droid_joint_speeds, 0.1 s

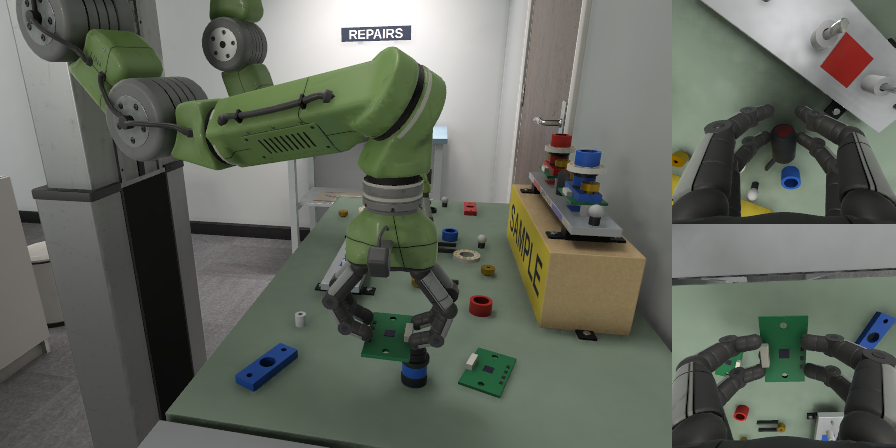R joints 15 -29 64 67 136 126 -59, 421 -288 82, 0 0 -100, -100 1 0, 38, tips 18 -29 132, 18 24 129, -18 29 131, -18 -29 131. L joints -5 -11 17 99 132 131 80, 406 172 33, 0 0 -100, -54 84 0, 22, tips 18 19 147, 18 -19 146, -18 -23 148, -18 23 148. Torso joints 806. Base. Camera 463 -732 366, -21 92 -33, 98 22 -2

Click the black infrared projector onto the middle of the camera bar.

[0.00, 0.00, 0.00, 0.00, 0.00, 0.00, 0.00, 0.71, 0.000, 0.000, 0.000, 0.000, 0.000, 0.000, 0.000, 0.000, 0.000, 0.000, 0.000, 0.000, 0.14, -0.06, 0.54, -0.16, -0.61, 0.96, -1.16, 0.82, 0.000, 0.000, 0.000, 0.000, 0.000, 0.000, 0.000, 0.011, -0.008, 0.000, -0.010, -0.008, 0.000, 0.000, 0.000, 0.00]
